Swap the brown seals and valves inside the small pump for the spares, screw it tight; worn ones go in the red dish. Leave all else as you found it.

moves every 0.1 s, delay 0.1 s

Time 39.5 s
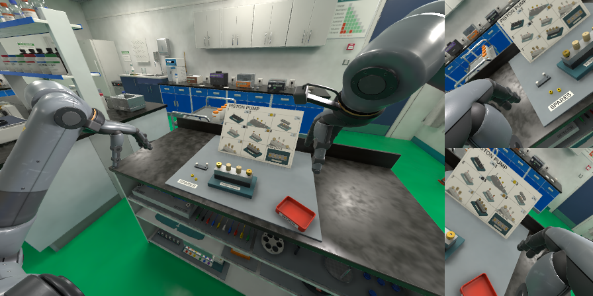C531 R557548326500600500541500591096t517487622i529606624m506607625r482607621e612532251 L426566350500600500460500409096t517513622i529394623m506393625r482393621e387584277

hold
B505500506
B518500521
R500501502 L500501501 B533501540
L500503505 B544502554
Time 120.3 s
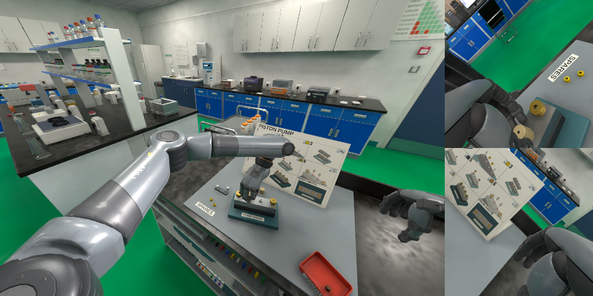C531 R611588305500600500541500591057t517510624i527583625m506584625r484584621e621536196 L528616351507600505576491564020t517474624i525437624m506438625r487459567e465549330

L500500501501503501500i500504500m500505500
Li500504500m500499500
Li500505500
L501499501500492500500t500495499i500501499m500504498e502498500
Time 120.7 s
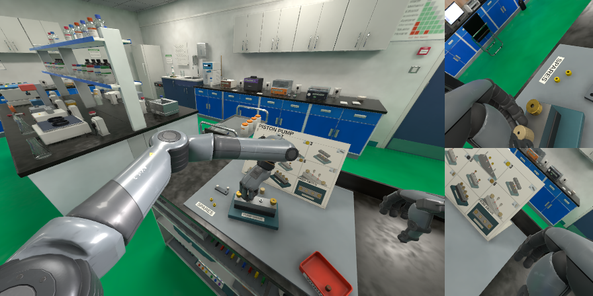C531 R611588305500600500541500591057t517510624i527583625m506584625r484584621e621536196 L528616351507600505583492556018t517475624i525441625m506441625r487459567e466549330

L501499500500478500500t501488497i500504498m500508497r500500498
L502499499500464500500t501482496i499508497m500511496r500500497
L502498499500452500500t502480494i499510496m500512495r500500497e487499502
L502498499500446499500r500500497
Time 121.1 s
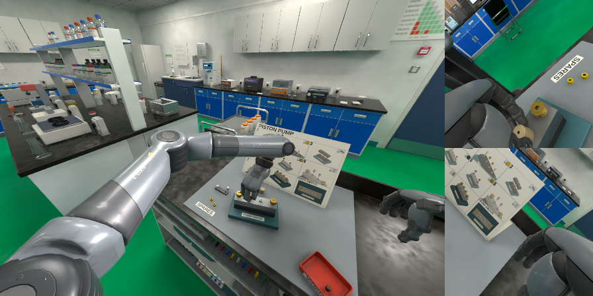C531 R611588305500600500541500591057t517510624i527583625m506584625r484584621e621536196 L528615351505600507562492578014t517472623i525441624m506441625r487459565e465550330

L502498499500445499500m500512494r500500497e468497502
L502498499500445499500r500500497
L502498500500444500500r500500497e460491498
L502498500500443499500
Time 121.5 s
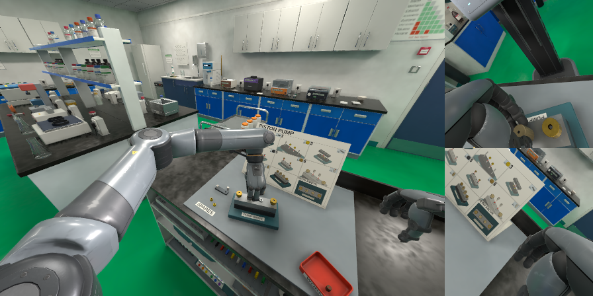C531 R611587305500600500541500591057t517510624i527583625m506584625r484584621e621536196 L529615350498600509486490599013t517471623i525442624m506441625r487459561e453548331

L502497500500444499500r500499497e458484492
L501497501500445499500
L501497501500446499500e469476488
L501497501500450499500t501482494r500499499e481469488
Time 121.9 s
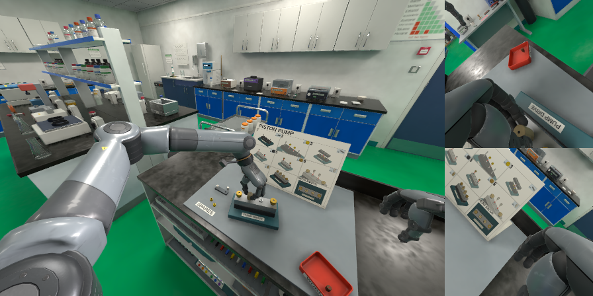C531 R611588305500600500541500591057t517510624i527583625m506584625r484584621e621536196 L529615350492599506423490563013t517471623i525442624m506441625r487459558e436542328

L501497501500458498500
L501497501500463499500
L501497500500464499500
L501497499500465499500e493498497
